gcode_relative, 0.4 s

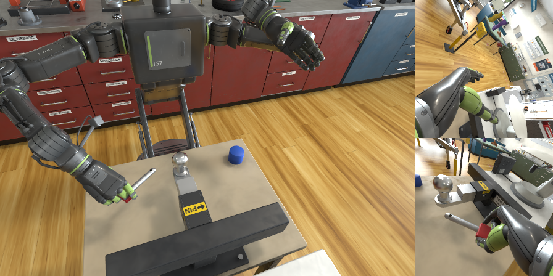R 532 -229 867, -12 25 -96, 81 59 6, 19, tips 15 24 124, 15 72 125, 6 45 63, -10 43 56, -22 42 51. L 472 260 1190, 92 -37 -10, -32 -89 33, 96, tips 15 12 123, 21 -106 124, 4 -106 125, -13 -107 122, -28 -104 102. Base. Camera 922 -158 1427, -66 27 -70, 33 94 5

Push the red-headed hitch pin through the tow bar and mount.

T1 G91 G1 X47.6 Y-11.3 Z1.5 A0.4 B0.1 C-16.0 S4.6
